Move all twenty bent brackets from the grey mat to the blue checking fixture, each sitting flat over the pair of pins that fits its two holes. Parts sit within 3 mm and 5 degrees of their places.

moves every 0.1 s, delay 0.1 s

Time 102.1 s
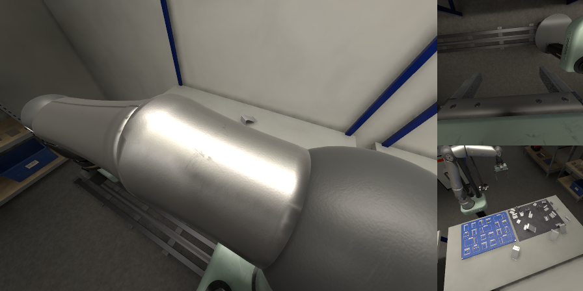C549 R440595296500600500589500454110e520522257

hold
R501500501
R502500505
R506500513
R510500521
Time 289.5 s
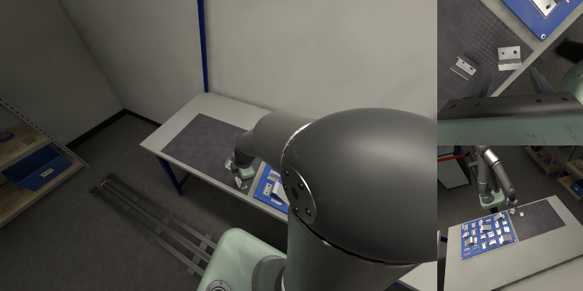C549 R525646329500600500530500404072e528523265

R500520500
R500525500
R500525500
R500521500
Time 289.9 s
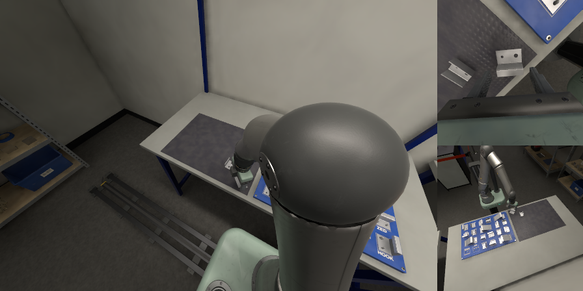C549 R525656329500600500529500404072e523526273

R500516500
R500508500
R500502500
hold
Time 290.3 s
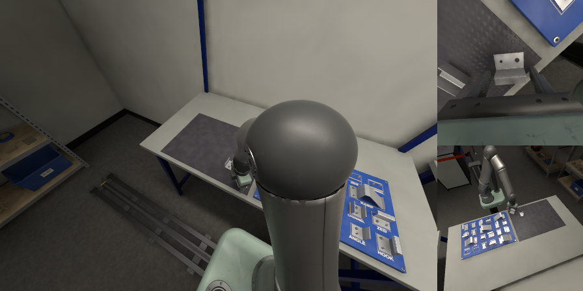C549 R525661329500600500530500404072e522528276

R500500500500500500470
hold
hold
hold
hold
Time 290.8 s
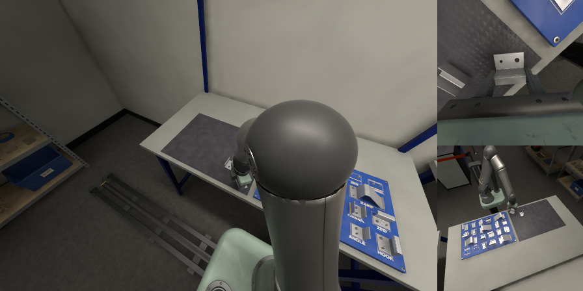C549 R525661329500600500530500404053e522528276

hold
R501486500
R504471500500499500500
R521464500500496500500
R540464502500494500500
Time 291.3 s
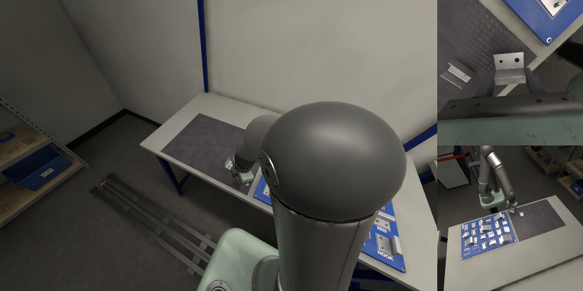C549 R529650329500600501532500405053e528523269

R554471502500492500500
R560482501499491500500
R563490502499491500500
R565494503500490499500
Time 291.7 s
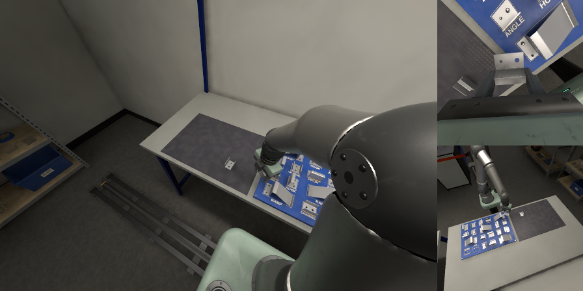C549 R555641330499600500544500410053e540521265

R565497502500489499500
R565499503500489500500
R565501502500488500500
R565501502500488499500e516510526
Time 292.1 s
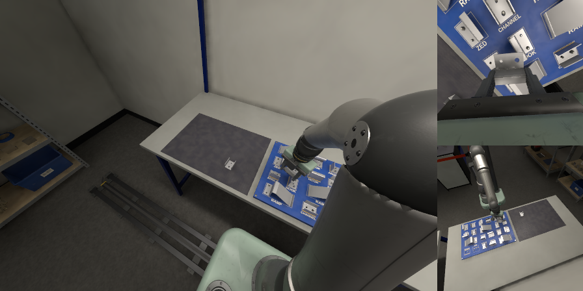C549 R584640331499600500560500420053e547523274

R564501502500488499500e519512527
R564501503501488499500e524513526
R566501502501488500500
R565502502500489500500
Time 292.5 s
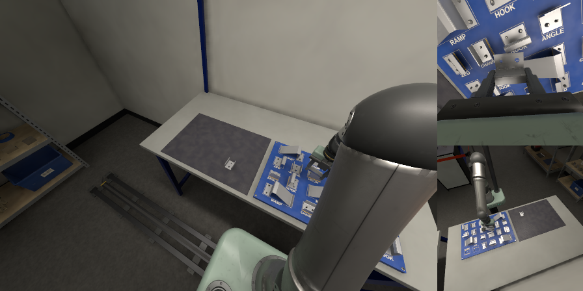C549 R613641333499600500573501432053e558529286

R565503502500489499500
R564504502501489499500
R565506502501491499500
R564508502500492499500
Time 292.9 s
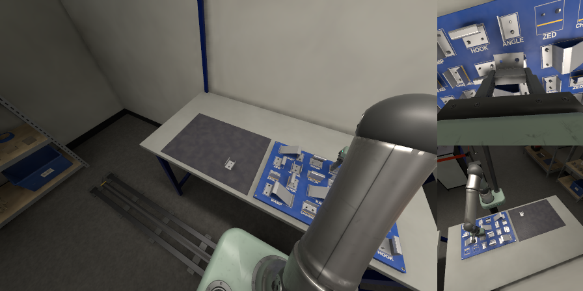C549 R643642334500600500583500445053e575539295

R558511502500492500500
R549514502501494500500
R532517502501496499500
R515518501
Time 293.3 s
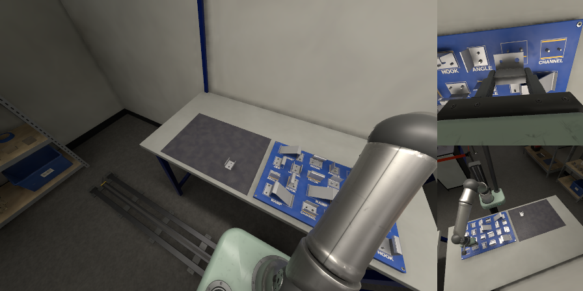C549 R664649335499600500588501453053e591551299

R504511501
hold
R499500500
R500500500
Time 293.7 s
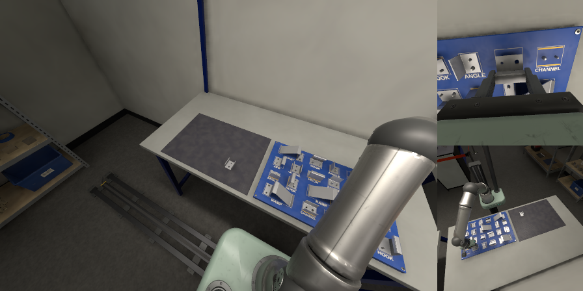C549 R665652335500600500588500453053e593552300

R500500500501500500500
R500500501506500497500e495492495
R500500502512500493500
R500499502514500492500
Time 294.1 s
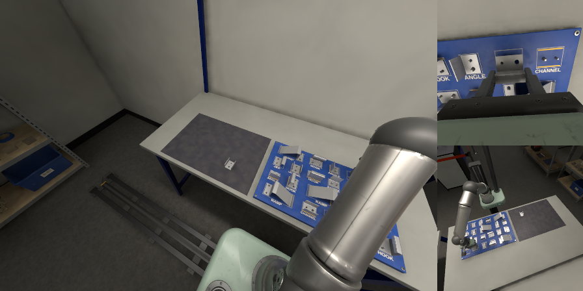C549 R665652336505599510588500453053e591548297

R501500501512500493500
R501503500507500496500
R500506500
R500508500
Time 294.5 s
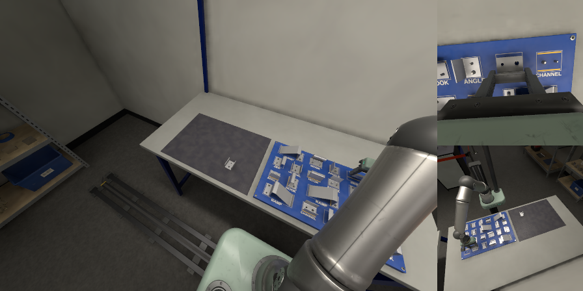C549 R665653336511597522588500453053e591545292

R500509500
R500508499500500500500
R500506499
R499504499
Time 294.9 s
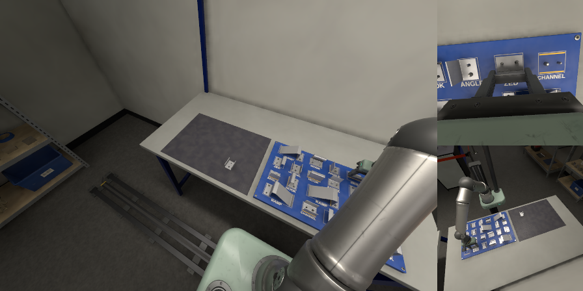C549 R666656336512597523588500453053e593545292

hold
hold
R500500500500500500500
hold
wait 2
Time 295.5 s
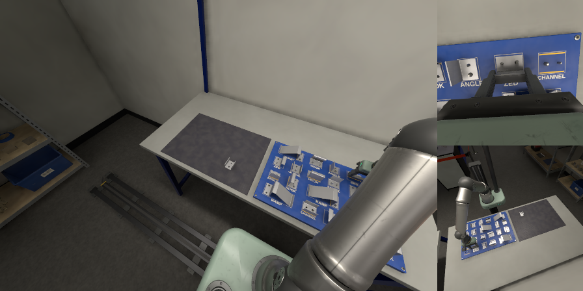C549 R666656336512597523588500453053e592545292

R500500500500500500512
hold
hold
hold
R499496499499500500500
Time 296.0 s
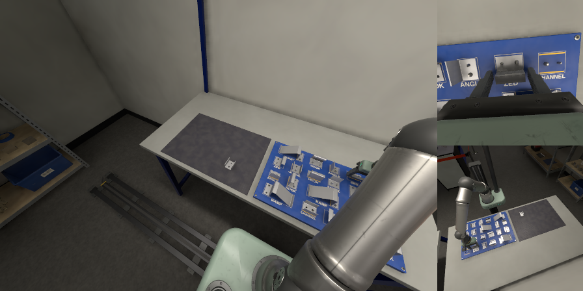C549 R666656336512597523588500453065e592545292

R498485497499500501500
R490475496499500501500
R474469498499500501500
R457471501498500501500
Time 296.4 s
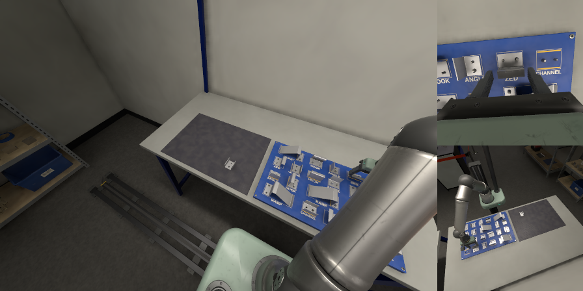C549 R662648335511597522588500453065e586539289

R446480505498501501500
R441490508498501501493
R439495510497500502500
R438498510497500502500
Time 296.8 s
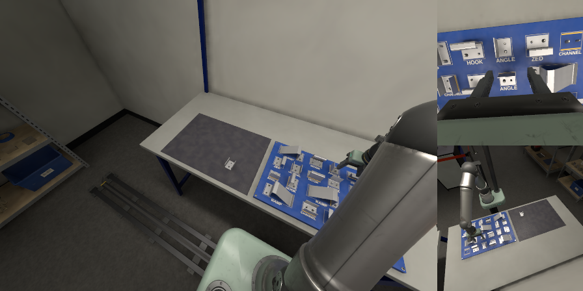C549 R638640337510598519588500453058e569530284

R438500511497501502500
R438501510497501502500e469493496
R439502510497501503500
R439502511497501503500
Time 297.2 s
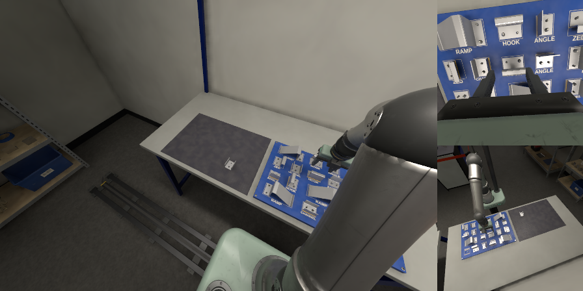C549 R610640341508599514588500452058e555526280

R439502511497501502500
R438501511497500502500
R438501510496500502500
R438502510496501502500
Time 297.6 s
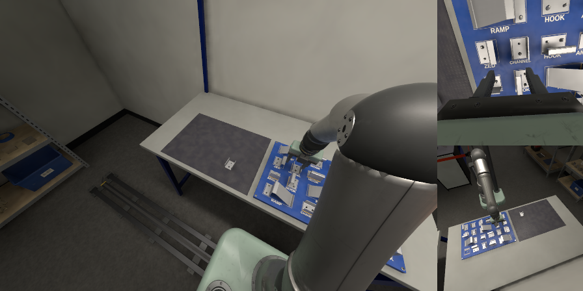C549 R582641346505599510587500451058e545525278

R438502511497501502500
R439502511498500502500
R439502511498500502500e477505504
R439502510497501502500e475506505
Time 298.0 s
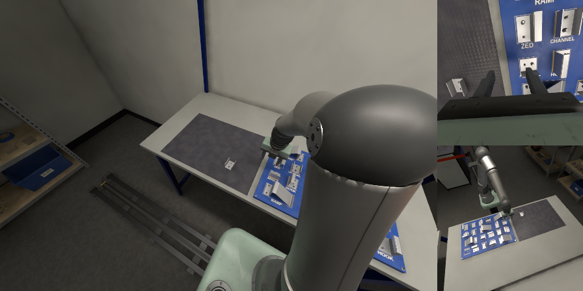C549 R554642350503600505586500450058e535526279

R439503511497501502500e477507507
R441504510498500502500e478508507
R446504509499500502500
R456505507499500501500
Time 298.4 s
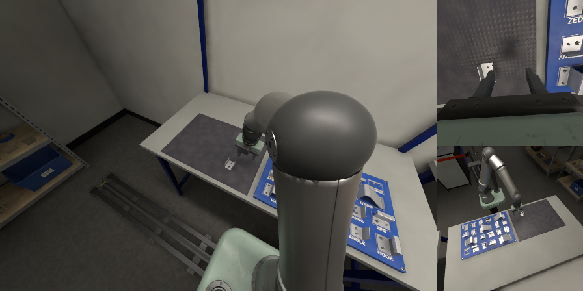C549 R528643354501600501586500449058e525530282

R472508505499500501500
R485509503
hold
R499501500
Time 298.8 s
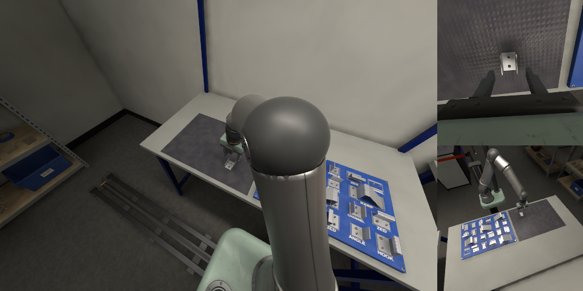C549 R516646356500600500586500449058e521532284

hold
hold
R500510501
R500521501
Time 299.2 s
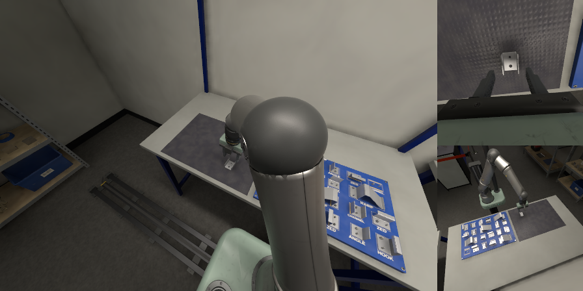C549 R516648356500600500586501449058e521533285

R500526500
R500525499
R500522500
R500516500
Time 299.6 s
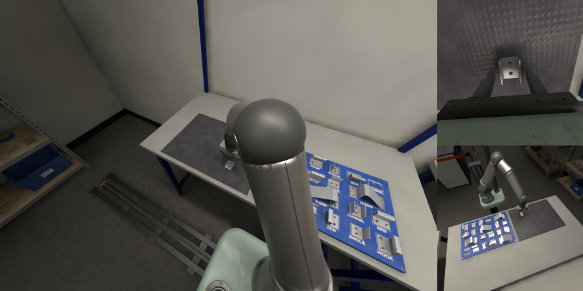C549 R516659356500600500586500449058e519537291

R500508500
hold
R500500500
R500500500500500499470
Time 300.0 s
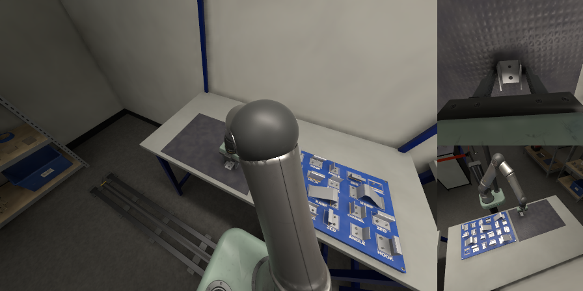C549 R516661356500600500586501449058e519538292

R500500500
hold
hold
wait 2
R503486500500502500500
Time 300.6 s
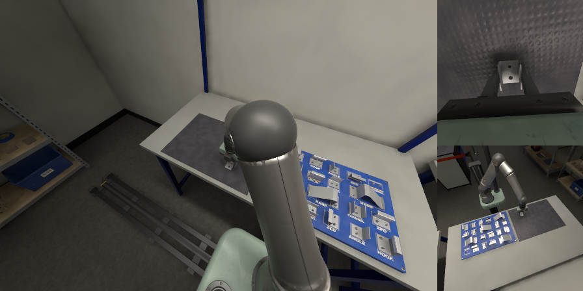C549 R516661356501600500586500449039e518538292

R509472499500504500500
R526467495500507500500
R544469492500510500500
R556475490500512501500
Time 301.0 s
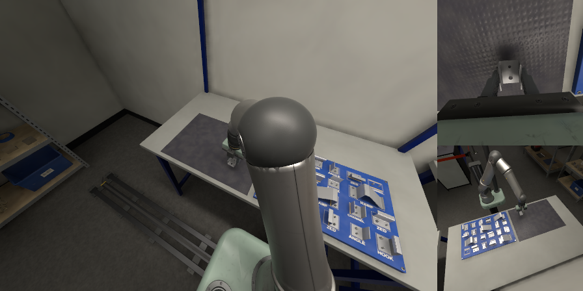C549 R522651355501600501582500443039e523533286

R561483489499514500500e521490490
R563489489499515500500e518494495
R563493489500516500500
R564496488500517500500
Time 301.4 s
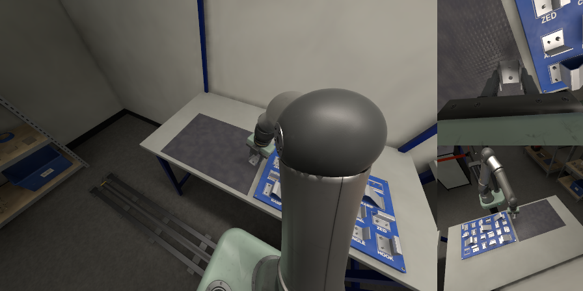C549 R552642350499600500566501425039e535527281

R563498489500517499500
R563499489500517499500
R564499488499518500500
R564500489500519500500
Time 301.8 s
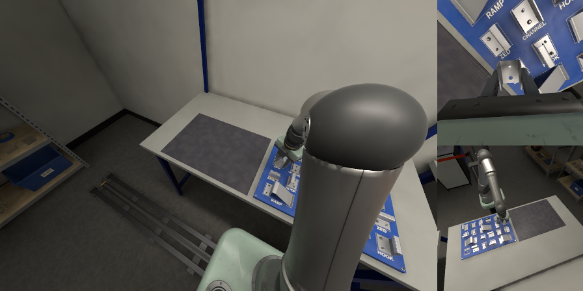C549 R581641345500600500544500410039e544528285

R564500489500519499500e519509517
R564500489500518499500e520512519
R564500489500518500500
R564500488500519500500
